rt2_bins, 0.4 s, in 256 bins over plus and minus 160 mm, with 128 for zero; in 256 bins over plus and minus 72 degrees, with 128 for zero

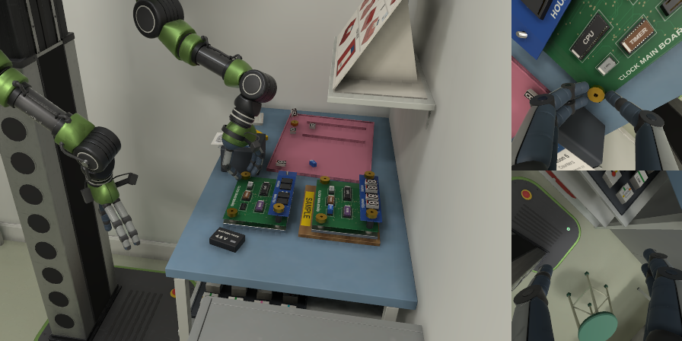R 147 -205 783, 26 -13 -96, 70 -65 28, 126, tips 0 -75 146, 12 74 147, -12 74 147. L 412 22 848, 12 11 -99, -78 -61 -16, 24, tips 0 21 146, 12 -19 146, -12 -20 147. Base. Camera 600 -1062 1503, -13 85 -51, 99 15 2

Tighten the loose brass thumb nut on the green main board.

0 128 128 128 128 128 128 0 128 128 128 128 128 128 128 128 128 130 127 129 128 127 192 206 128 128 128 128 127 129 128 128 128 128 128 128
